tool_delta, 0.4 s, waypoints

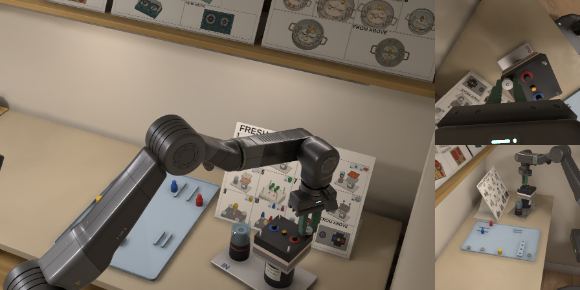R 270 1033 1165, 0 100 0, -92 0 -40, 23. Base. Camera 1219, 2 56 83, 100 -4 0

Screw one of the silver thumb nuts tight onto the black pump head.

R500500500500500602477 B500500500
